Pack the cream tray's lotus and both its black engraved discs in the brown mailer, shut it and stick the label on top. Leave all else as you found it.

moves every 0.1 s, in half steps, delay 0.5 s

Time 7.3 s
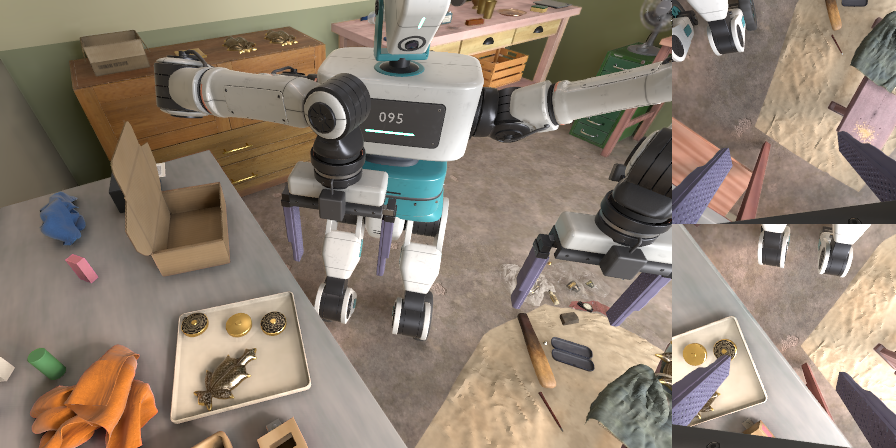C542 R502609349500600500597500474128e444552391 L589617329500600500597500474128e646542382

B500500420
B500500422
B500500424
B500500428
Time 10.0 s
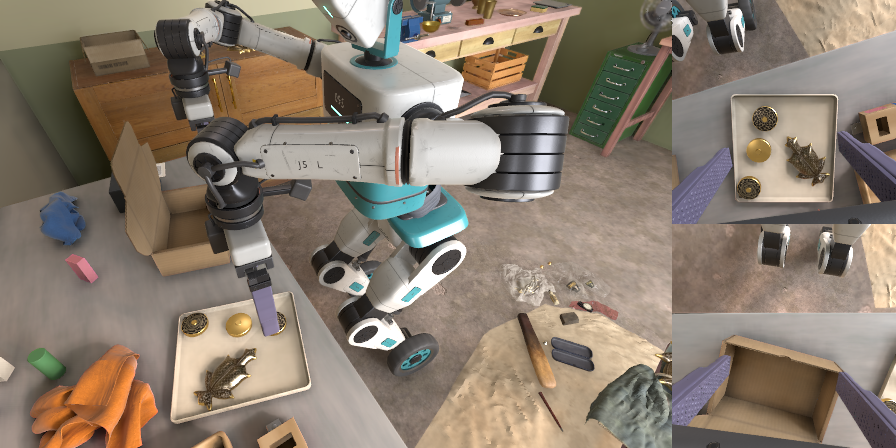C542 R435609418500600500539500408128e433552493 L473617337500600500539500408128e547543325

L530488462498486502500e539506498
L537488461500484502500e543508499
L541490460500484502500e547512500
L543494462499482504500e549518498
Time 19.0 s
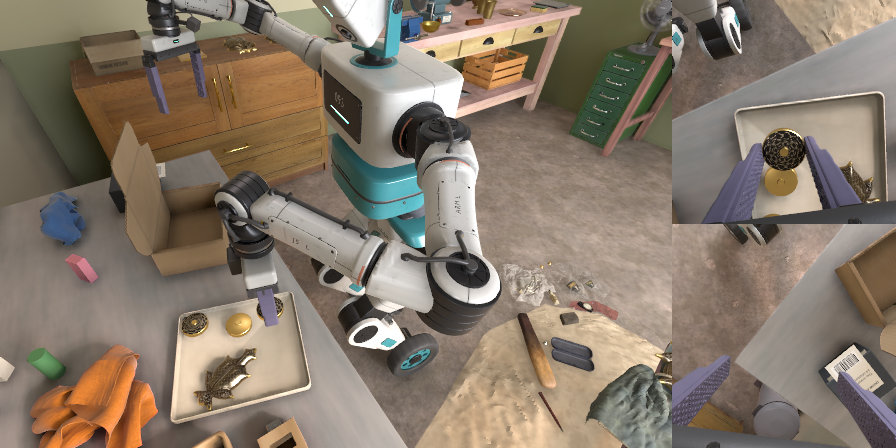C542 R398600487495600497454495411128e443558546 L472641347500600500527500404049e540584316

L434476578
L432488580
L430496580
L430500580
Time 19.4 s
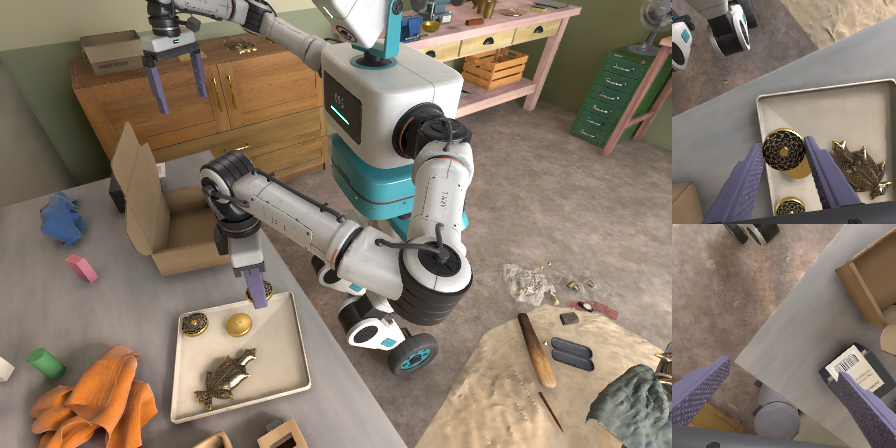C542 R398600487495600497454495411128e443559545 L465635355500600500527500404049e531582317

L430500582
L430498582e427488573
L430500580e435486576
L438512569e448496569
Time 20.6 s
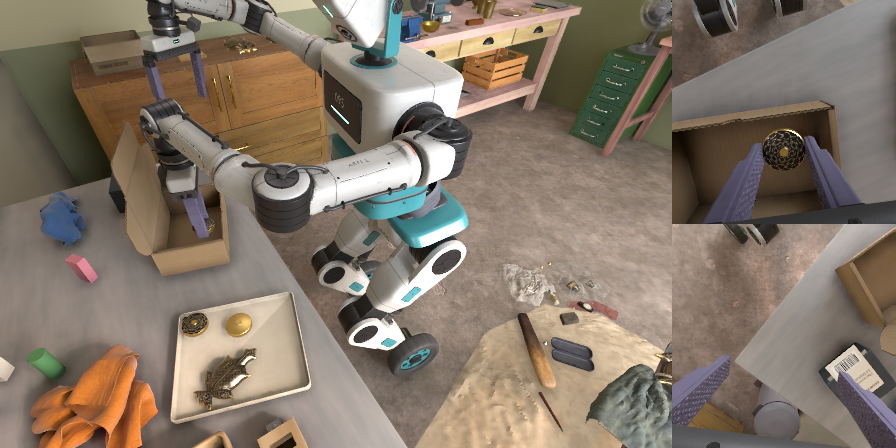C542 R398600487495600497454495411128e443559545 L426639401500600500527500404049e484579354

L500508498500500500510
L500504500
hold
hold
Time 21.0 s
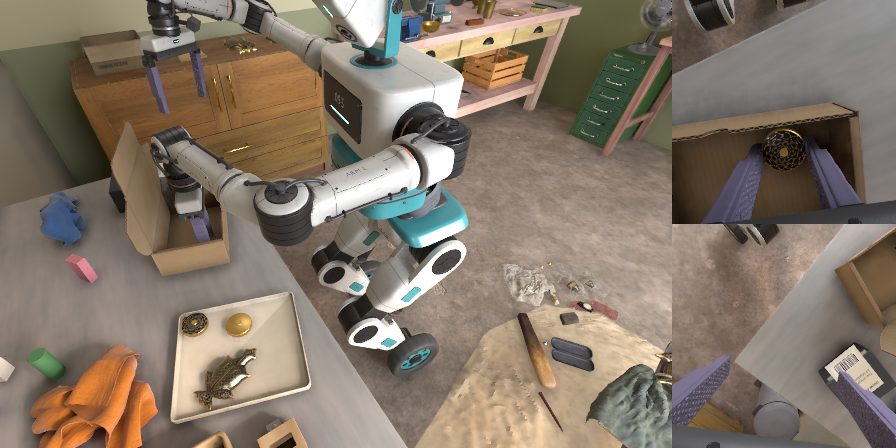C542 R398600487495600496454495411128e443558545 L425651401500600500527500404049e484586354

hold
hold
hold
hold
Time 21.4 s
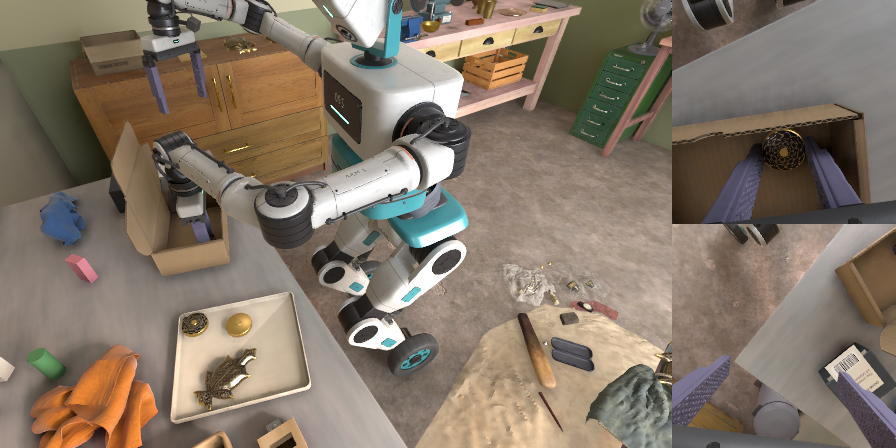C542 R398600487495600496454495411128e443558546 L425653401500600500527500404050e484588354

L500480500
L500454500
L500428500
L501414496
L502416486
L503432472e508462489
L504458448e516474474
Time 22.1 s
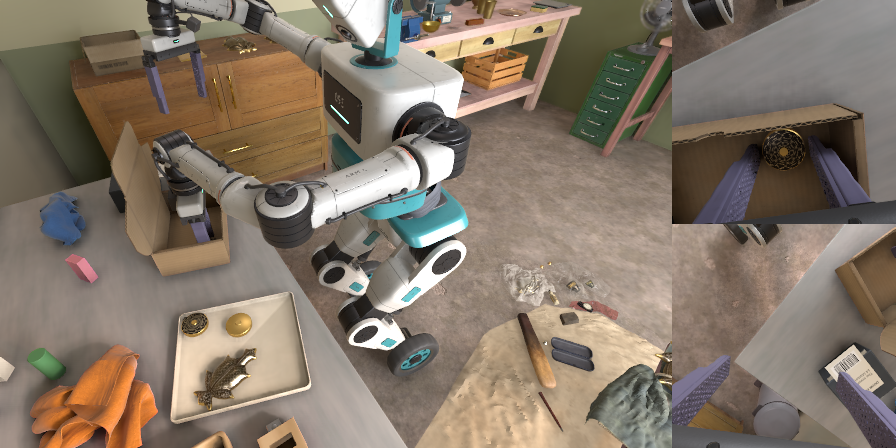C542 R398600487495600497454495411128e443558546 L425652401500600500527500404059e484587354

L508480428500500500503e527488458
L510498414
L511510407
L512518405
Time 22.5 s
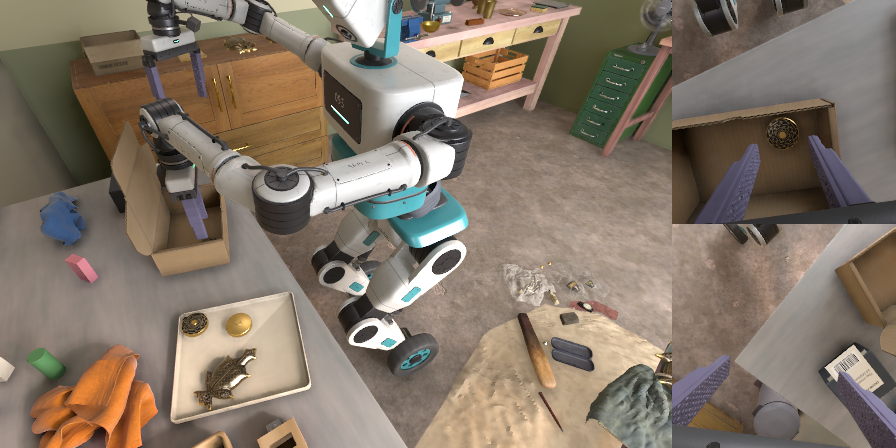C542 R398600487495600496454495411128e443558546 L425635400499600500527500404059e484579354

L509524406
L508538412
L509548420
L508546438
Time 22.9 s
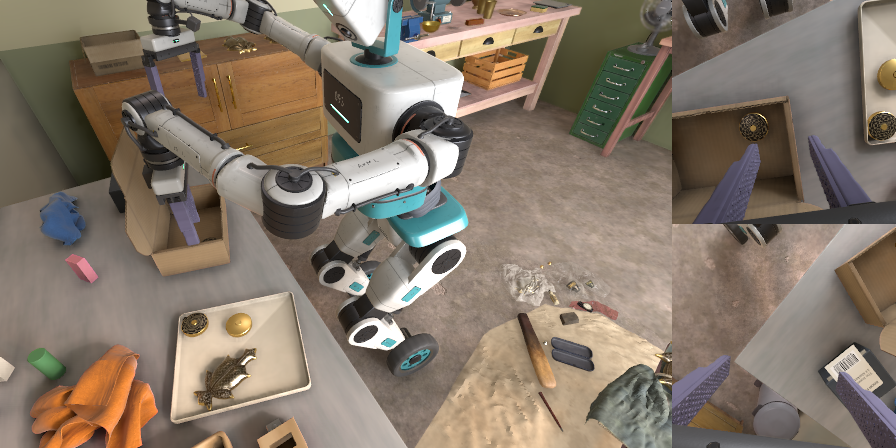C542 R398600487495600496454495411128e443558546 L427629383499600500527501404059e492576343

L505534456
L502518478
hold
L500500500
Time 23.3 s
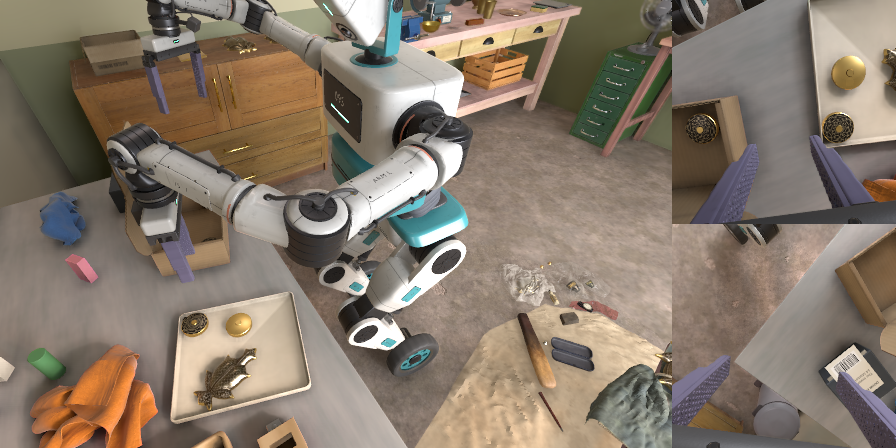C542 R398600487495600496454495411128e443558546 L429634365499600501527501404062e498580336

hold
L500504500
L500522500e498500500
L498542502
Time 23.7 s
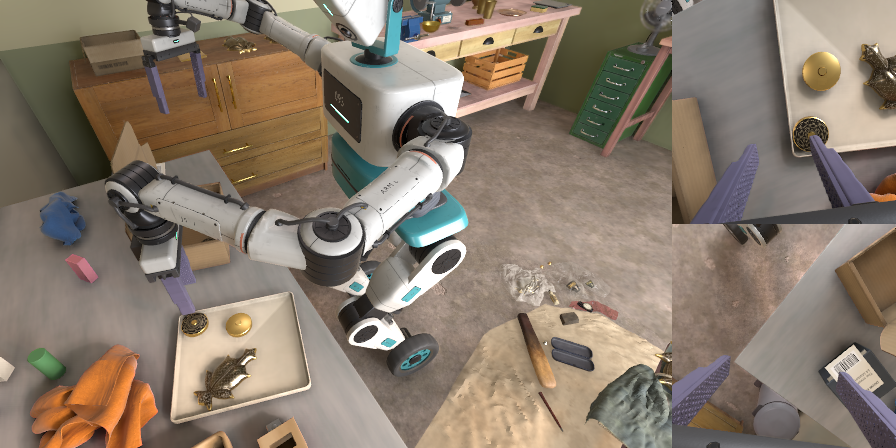C542 R398600487495600496454495411128e443558546 L430642355500600501527501404062e502583333

L498540500
L500528502
L500516500
L500504498
L505502493
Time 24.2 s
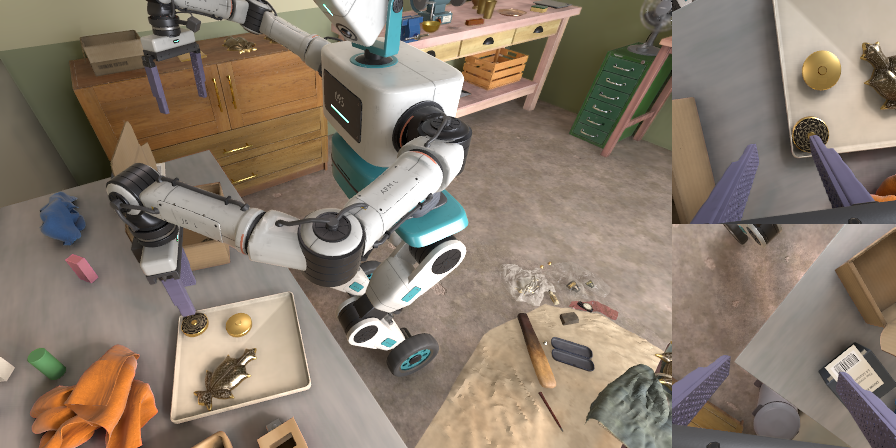C542 R398600487495600496454495411128e443558546 L430644355500600500527500404062e502583333

L512502486
L517502483
L517502481
L515502480
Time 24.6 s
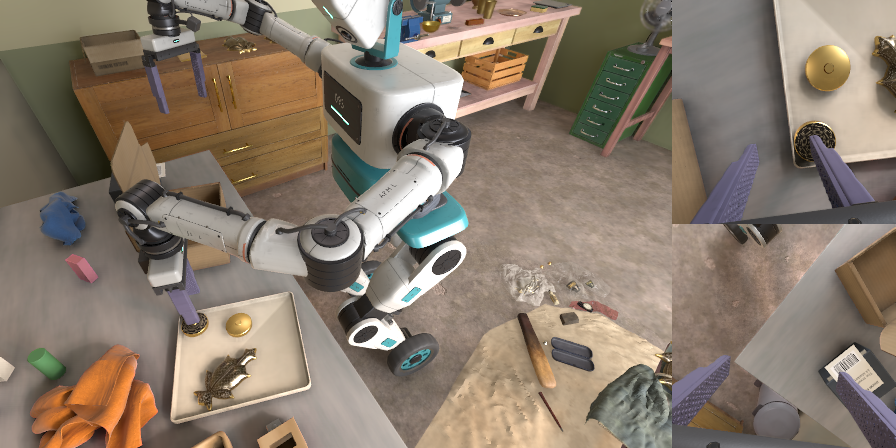C542 R398600487495600496454495411128e443559545 L430650355500600500527500404062e502586333

L515500482
L510488491
L506474491500500502500
L508458465496500513500
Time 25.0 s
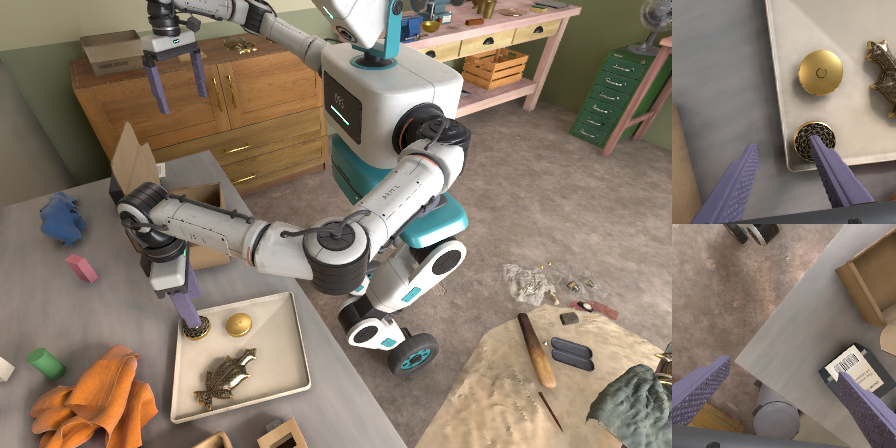C542 R398600487495600496454495411128e443559545 L432650353499600500527500404062e504586331

L512454439494500525500
L510468453495500519500
hold
L498500502500500500500
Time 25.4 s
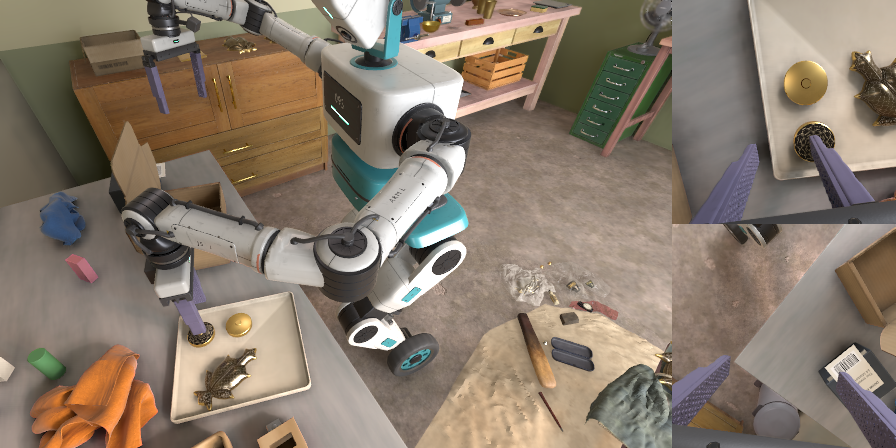C542 R398600487495600496454495411128e443559545 L435649349500600500527500404062e508586329

hold
L502506500
L502528500
L500552500
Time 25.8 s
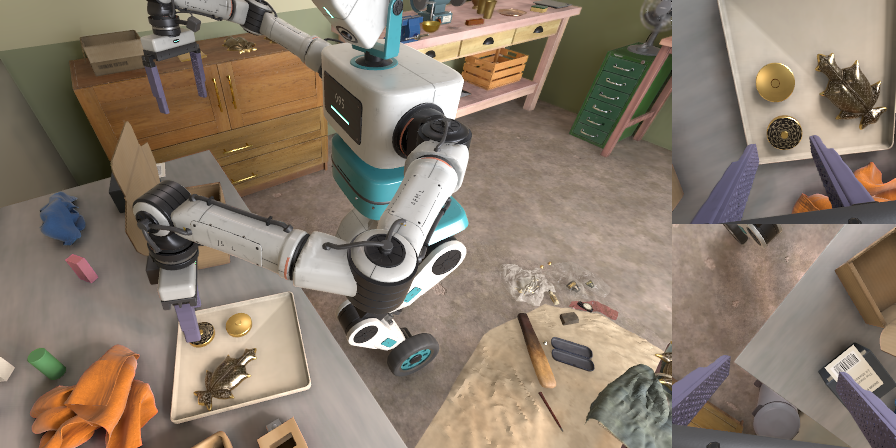C542 R398600486495600496454495411128e443559545 L437641340487599497527500404062e518584322

L500550500
L500534500e502510500
L500520502e504500499
L500514500
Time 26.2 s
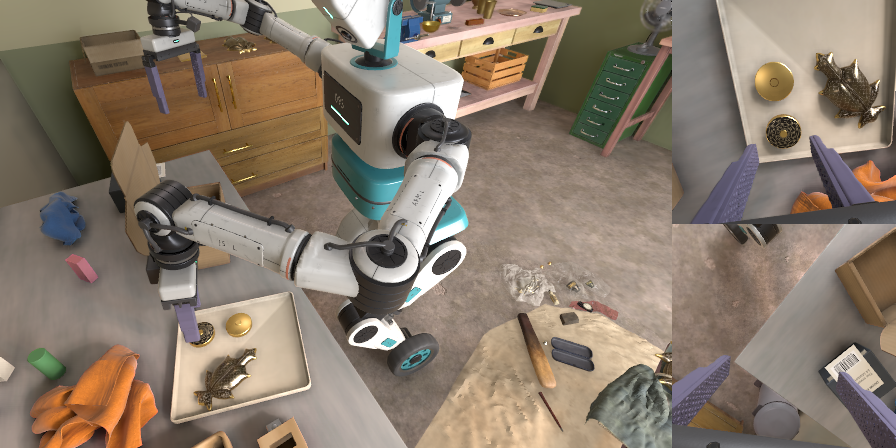C542 R398600487495600496454495411128e443559545 L437642341487599497527500404062e518584322

L500508500
L500502500
hold
L500500500500500500496
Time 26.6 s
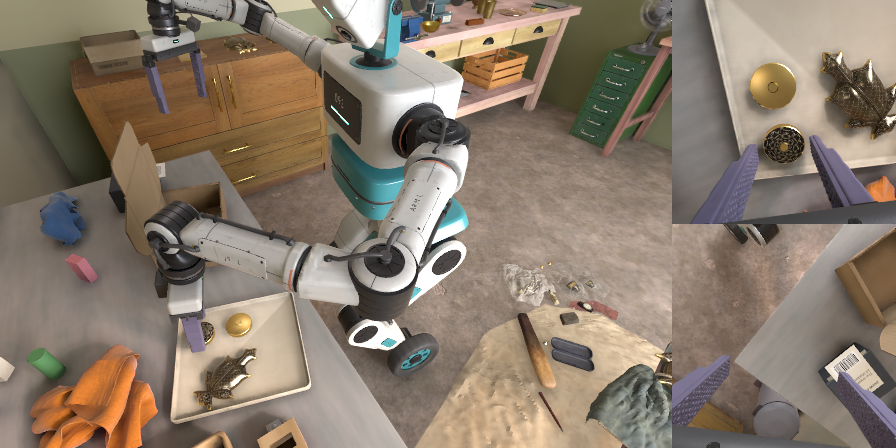C542 R398600487495600496454495411128e443558545 L437651341487599497527500404062e518588322

hold
hold
hold
hold
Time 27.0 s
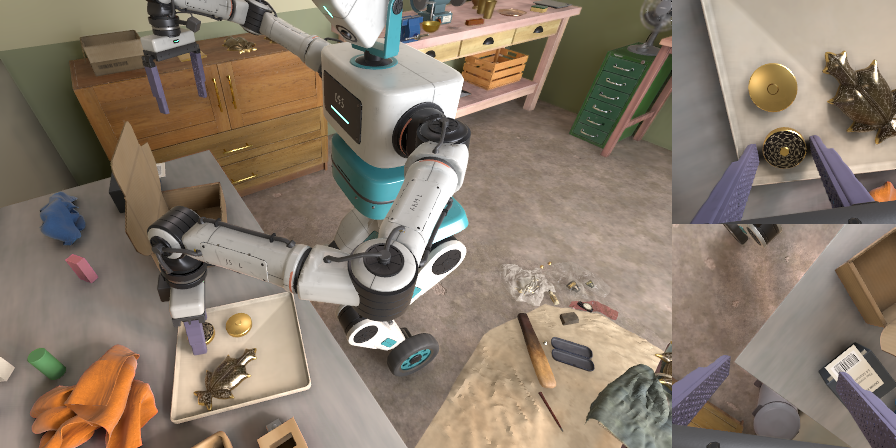C542 R398600487495600496454495411128e443559545 L437653341487599497527500404062e519588322

L500500500500500500496
hold
L500500500500500500496
hold
L500500500500500500496
hold
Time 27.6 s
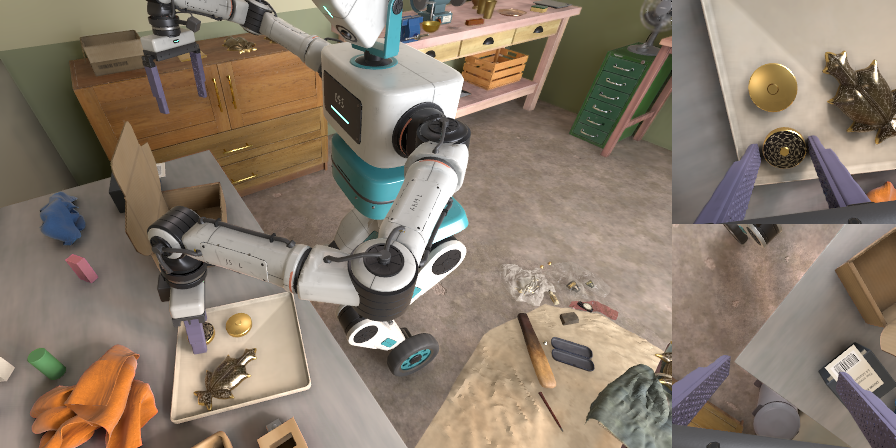C542 R398600487495600496454495411128e443559545 L437653341487599497527500404054e519588322

hold
L500496500
L500486500500500500506
L500470500
L500448500
L500434500
L500452502
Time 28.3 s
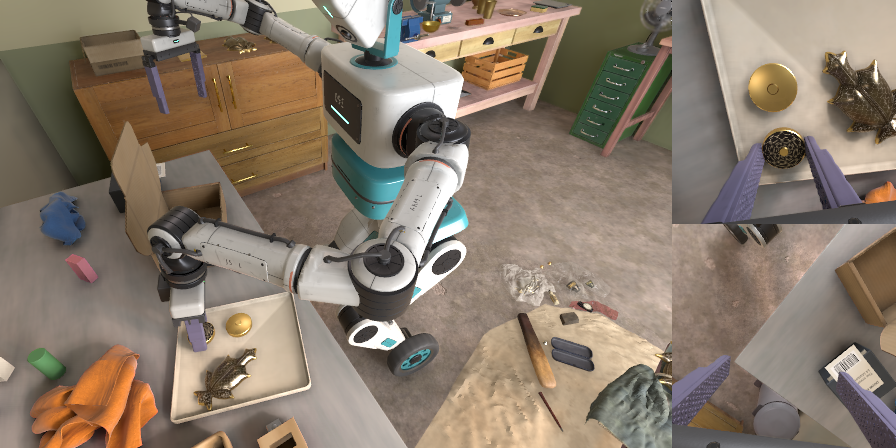C542 R398600487495600496454495411128e443559545 L437653341487599497527500404050e519588322

hold
R500500500
hold
L498498502
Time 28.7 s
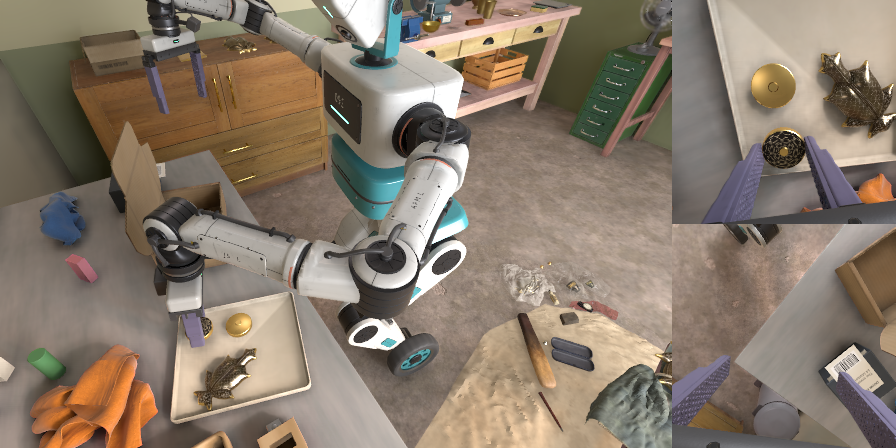C542 R398600487495600497454495411128e443559545 L437647341487599497527500404050e518585322

L494486513
L487470528
L478452549
L469444564
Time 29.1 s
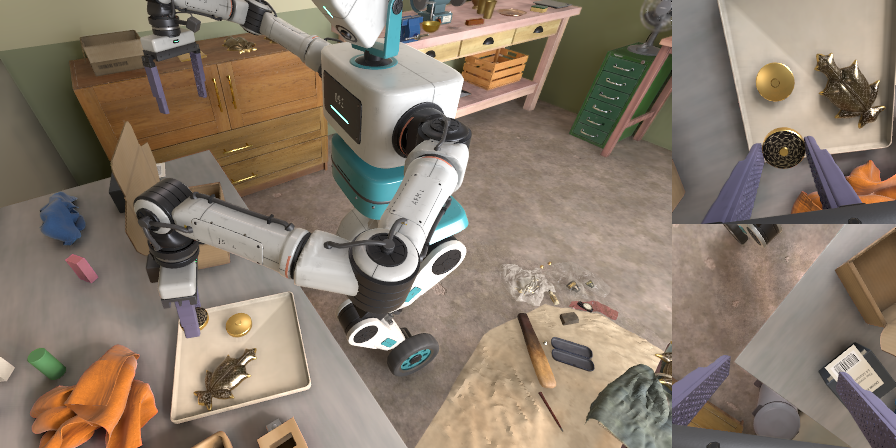C542 R398600487495600497454495411128e443559545 L437641341487599497527500404050e518583322

L466452573e446472536
L465466579e449476538
L462484585e444486546
L459500589e445494550
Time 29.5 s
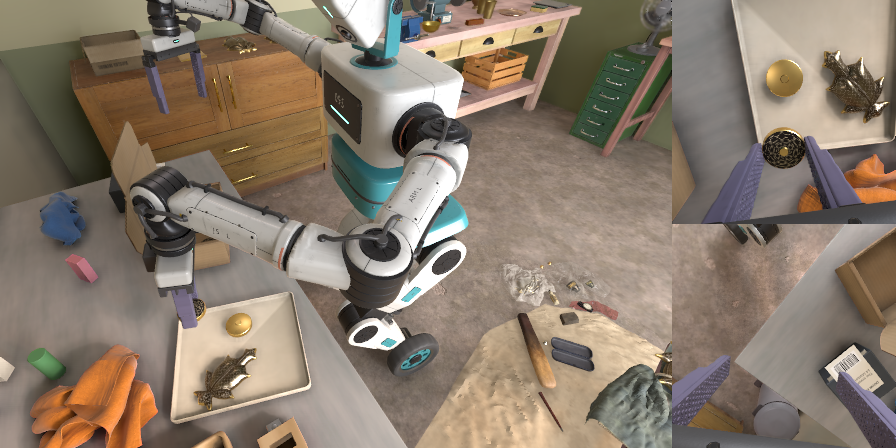C542 R398600487495600497454495411128e443559545 L435636345487599497527500404050e516582324

L457506590500500502500
L459508591
L459508591
L459510589
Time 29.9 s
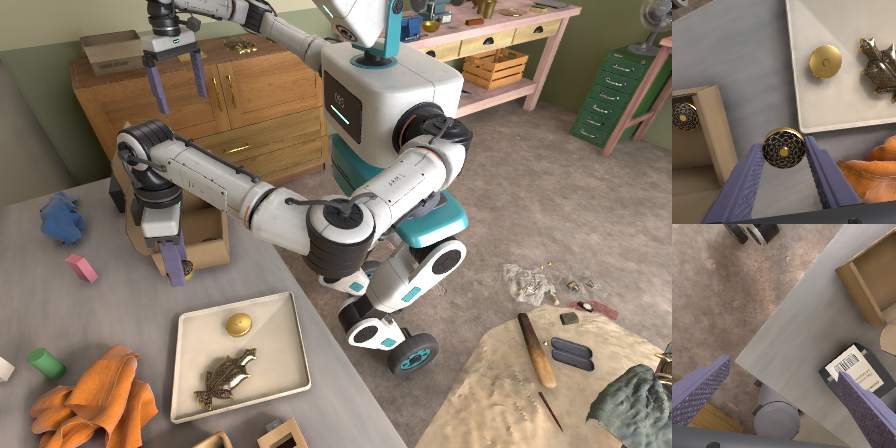C542 R398600487495600497454495411128e443559545 L427627364487599496527500404050e501576334

L465522577
L472538562
L482560538e486526526
L491576517e494532509
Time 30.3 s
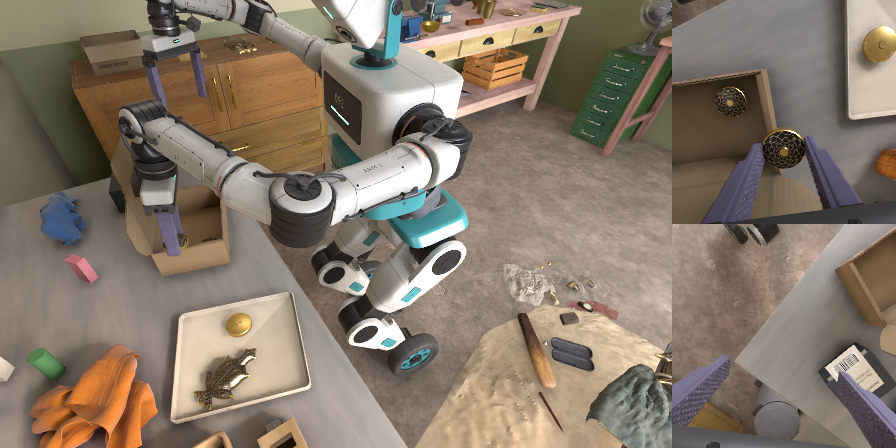C542 R398600487495600497454495411128e443559545 L418629381487599496527500404050e492576343

L497572506
L500556502
L500538500
L500526498
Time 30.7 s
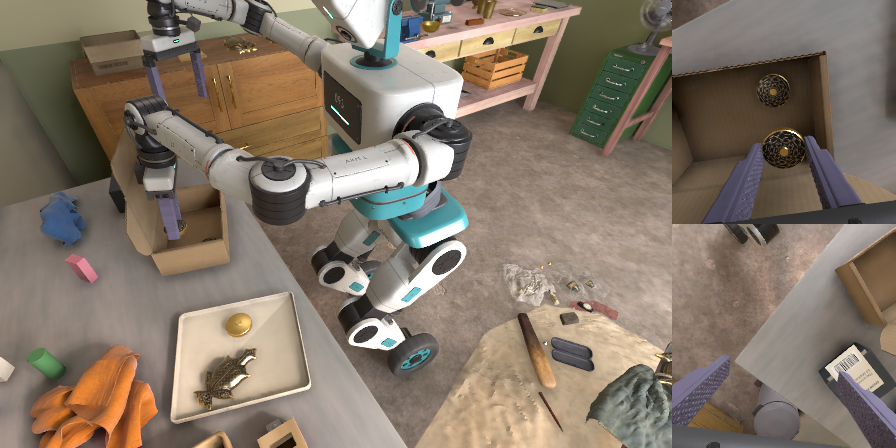C542 R398600487495600497454495411128e443559545 L411635397487599496527500404050e483578357

L500516498
L500508500500500500510
L500504500
hold
